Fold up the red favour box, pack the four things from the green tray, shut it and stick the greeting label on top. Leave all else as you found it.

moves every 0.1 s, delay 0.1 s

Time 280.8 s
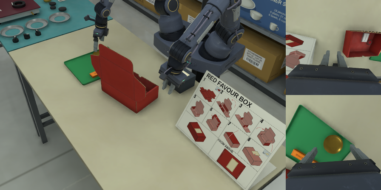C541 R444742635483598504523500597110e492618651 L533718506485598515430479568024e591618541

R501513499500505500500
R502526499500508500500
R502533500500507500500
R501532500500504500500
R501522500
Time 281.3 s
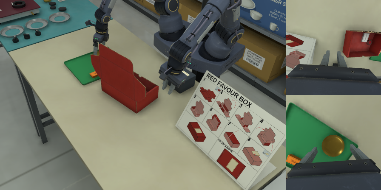C541 R444754634484599506533500594110e484626642 L533718506485598515430479568024e591618541

R501513500
R501505500
hold
hold
R501499500500500500476
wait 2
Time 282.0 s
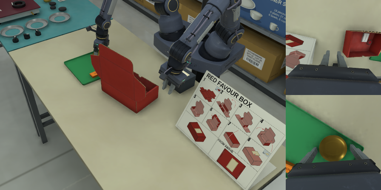C541 R444759634484599506533500594110e482629640 L533718506485598515430479568024e591618541

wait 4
R501499501500500500492
hold
hold
hold
R501472500
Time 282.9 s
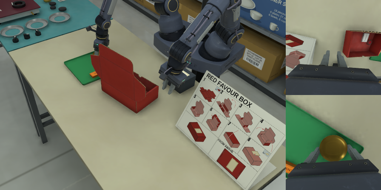C541 R444759634484599506533500594091e482629640 L533718506485598515430479568024e591618541

R503446496e532466526
R511442482500497501500
R519455466500493500500
R526473451500491500500
R530488444500490500500
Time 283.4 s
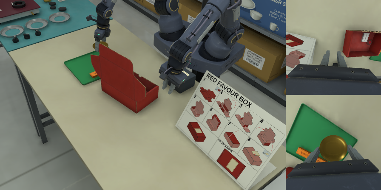C541 R449736624483598504527500596091e498615646 L533718506485598515430479568024e591618541

R531495442500489500500
R532496442500489500500
R532497442500489500500
R531498441499489500500
R531500442499490499500
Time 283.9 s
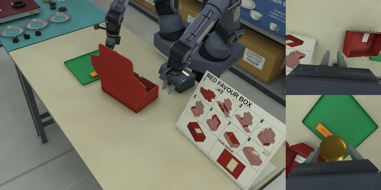C541 R466734592482598502507500600091e504615630 L533718506485598515430479568024e591618541

R531501443500490500500
R531501442500489500500
R531501442499489500500e506514468
R530501443499489500500
R531501443499489500500
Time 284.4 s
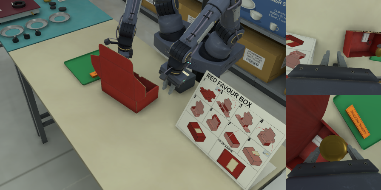C541 R482735559483598498487500599091e508622612 L533718506485598515430479568024e591618541

R531501442499489500500
R529501446499490500500
R518500468500494500500
hold
hold
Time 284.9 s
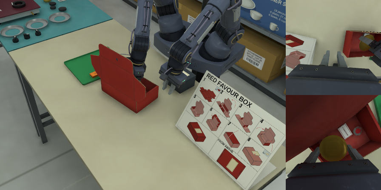C541 R495736534483599496472499596091e513630599 L533718506485598515430479568024e591618541

R499499502499500500500
hold
R500501501
R500512502
R500524502
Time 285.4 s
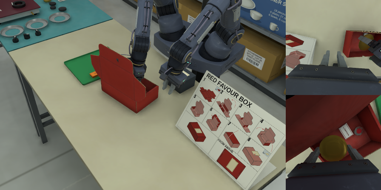C541 R495737534483598495472500596091e513630598 L533718506485598515430479568024e591618541

R500530502
R500530502
R500530502
R501528501
R501523501
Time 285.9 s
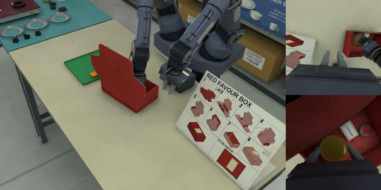C541 R495753535483599495472500596091e512639591 L533718506485598515430479568024e591618541

R500515501500500500510
R500507501500500500508
hold
hold
hold
